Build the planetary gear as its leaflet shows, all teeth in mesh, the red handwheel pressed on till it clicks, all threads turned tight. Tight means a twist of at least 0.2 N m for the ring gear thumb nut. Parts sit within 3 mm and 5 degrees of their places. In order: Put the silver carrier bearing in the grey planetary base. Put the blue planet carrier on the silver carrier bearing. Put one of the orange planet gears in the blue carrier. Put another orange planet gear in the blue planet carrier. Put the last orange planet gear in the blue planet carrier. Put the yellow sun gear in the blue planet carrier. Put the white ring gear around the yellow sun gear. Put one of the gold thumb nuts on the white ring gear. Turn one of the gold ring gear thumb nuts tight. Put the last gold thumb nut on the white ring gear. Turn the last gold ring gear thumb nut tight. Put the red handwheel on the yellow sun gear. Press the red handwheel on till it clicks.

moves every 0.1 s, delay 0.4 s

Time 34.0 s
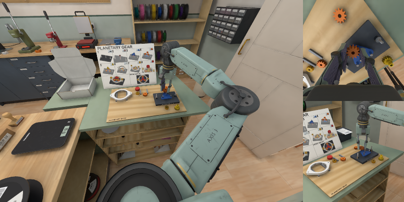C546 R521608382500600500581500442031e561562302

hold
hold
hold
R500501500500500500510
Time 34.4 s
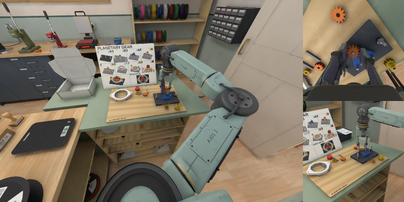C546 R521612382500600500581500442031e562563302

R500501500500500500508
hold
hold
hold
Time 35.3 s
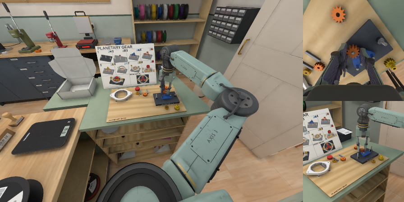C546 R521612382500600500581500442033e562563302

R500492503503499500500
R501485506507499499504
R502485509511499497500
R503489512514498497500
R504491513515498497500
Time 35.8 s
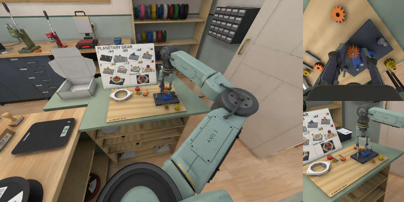C546 R521612382500600500581500442039e562564302

R503491513515498496500
R503491513516498496500
R503491512515498497500
R503493510512498497500
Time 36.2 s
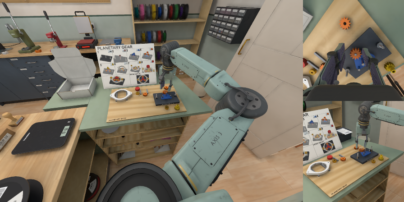C546 R522606386503599516583506444043e564561298

R502495507509498498500
R500497503505499499500
R500499501
hold
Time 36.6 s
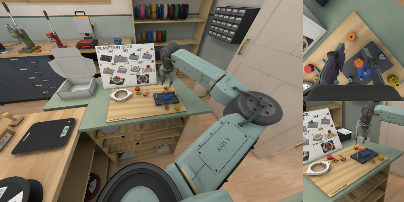C546 R523602391507592538585514449043e567560293

hold
R501505503495500501500
R502509506490500502500
R502513510487500502500
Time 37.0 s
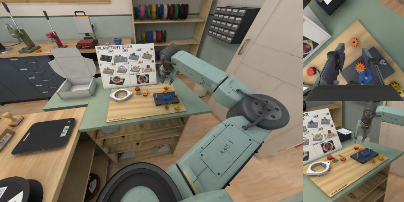C546 R524601393509588546586517452043e569560291

R503516512485500503500
R503517512483500504500
R502516512483500503500
R502516512484500502500
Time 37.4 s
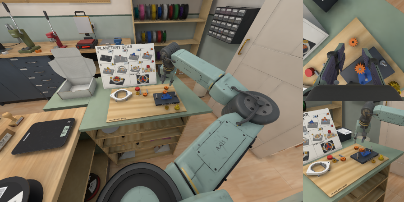C546 R524603395507593537586513450043e566561295

R502516511486500503500
R502516506492501502500
R501515503496501500500
R501508501
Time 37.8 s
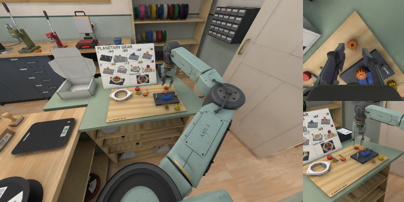C546 R525611401502599512585504448043e556563308

hold
hold
hold
R500500500500500500487
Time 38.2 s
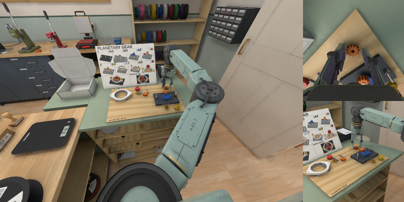C546 R526617403500600499585500447043e547567316

hold
hold
hold
R500500500500500500497
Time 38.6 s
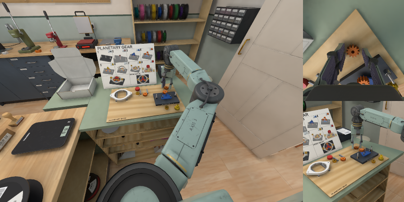C546 R526617403500600500585500447043e547567316

hold
R500492500
R500478499
R497470490500496500500
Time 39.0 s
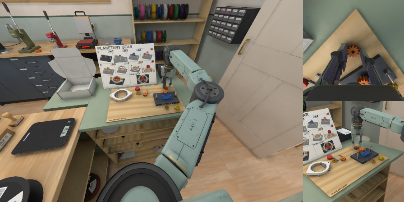C546 R526618403500600500585500447032e547567316

R492472474500489500500
R489479462500484500500
R487484457500482500500
R487487456500482501500
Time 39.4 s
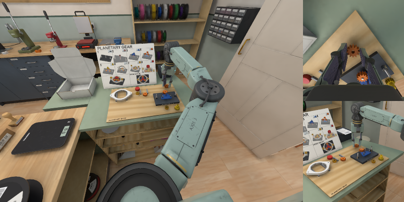C546 R526611402500600500585500448031e547565316

R487488454499481501500
R489493462499484500494
R492500474499489500500
R495504485498494501500
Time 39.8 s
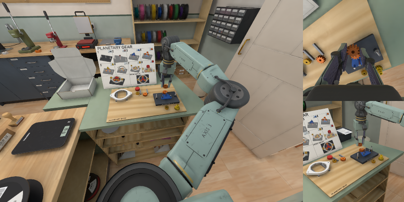C546 R521603386501600501595500470031e556560307

R498504492498497501500
R498502496500498500500
R499501498
hold
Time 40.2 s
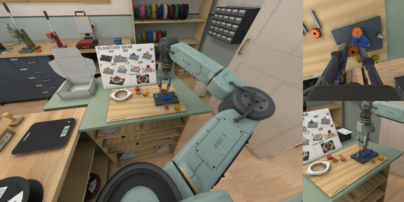C546 R517600372500600501599500490031e564559297

hold
hold
hold
R499505499
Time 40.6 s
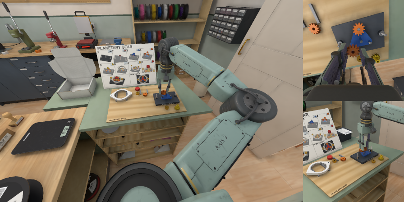C546 R517601370500600500600500492031e565559296

R499510499
R500511500
R500509500
R500508500
R501507500
R501508500
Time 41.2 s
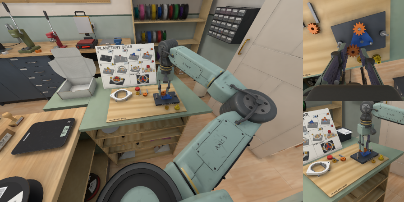C546 R516603370500600500600500492031e566560296

R501509500
R500508500
R500506500
hold
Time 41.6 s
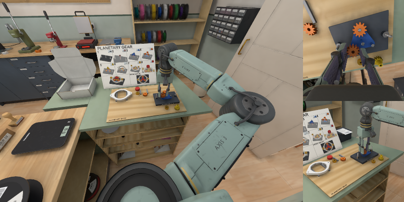C546 R516607370500600500600500492031e566562296

R500501500
hold
hold
R500501500500500500510
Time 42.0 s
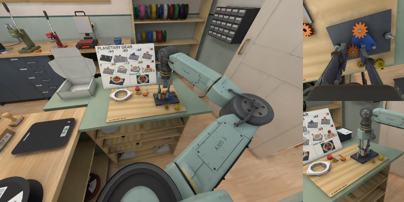C546 R517610370500600500600500492031e567564296

R500501500500500500508
hold
hold
hold
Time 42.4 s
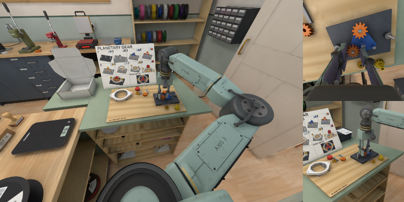C546 R517611370500600500600500492031e567564296

hold
R500487500
R498476500500501500500
R490476501504505501500
R481483503508510501504
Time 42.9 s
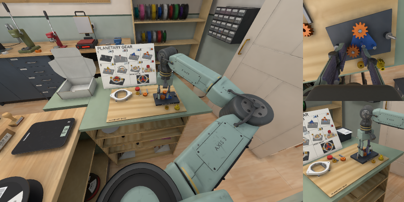C546 R517611370500600500600500492039e567564296

R477492504510512501500
R475497505510513502500
R475499504510513503500
R475499504511513503500
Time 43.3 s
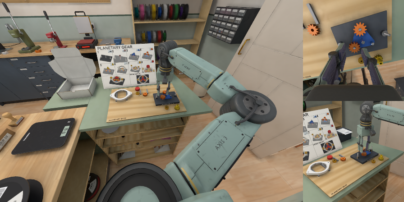C546 R515603370499600503599501489039e566560296

R475499504511513504500
R476500504510512505500
R476500504509512505500
R476499504509511505500
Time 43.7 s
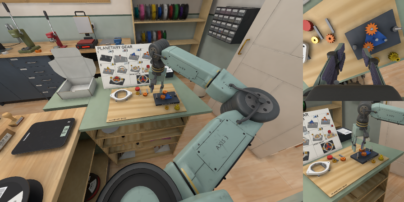C546 R504601372499598518595506470043e565558296

R481499503508509504500
R487499502506510505500
R494500501503524511500
R498500501500541519500e500504502
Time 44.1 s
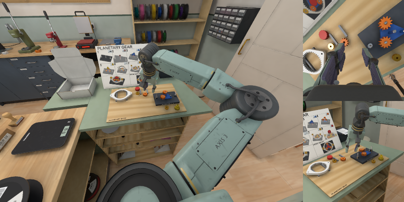C546 R493601373498594533587518454043e564557297

R500500500499548522500
R500500500499546522500
R500500500499528514500
hold
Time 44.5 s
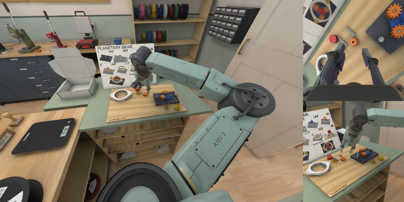C546 R487600374498591542571531437043e563556298

R500500500500501500500
hold
R500500500500500500500
R500501500499500500500
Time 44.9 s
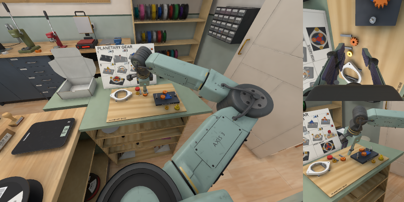C546 R487600374497591542512542410043e563557298

R500504503495500500500
R500507507491500499500
R500511511487500499500
R499512513484500499500
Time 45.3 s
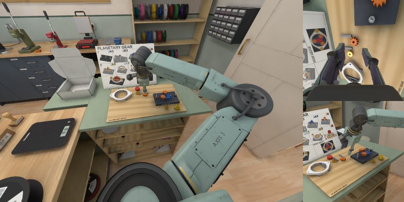C546 R487600374497591542511542410043e563557298

R499513513483500499500
R499514512483500499500
R499518510486500499500
R499523508489500500500
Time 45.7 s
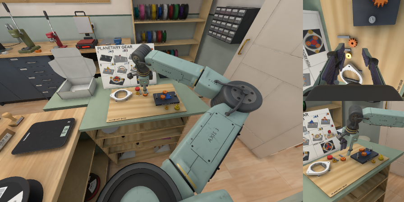C546 R487603377498595530511530405043e558558304

R500521505494500500500
R500516502
R500509500
hold
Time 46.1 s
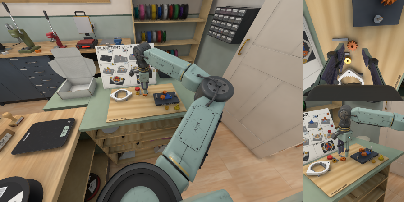C546 R486610382500600505511505401043e548561314

hold
hold
R500500500500500500487
hold
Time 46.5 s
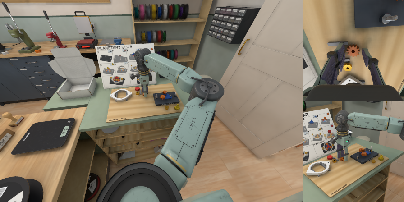C546 R486617384500600500511500401043e546564317

hold
hold
hold
R500500500500500500497
R500492500
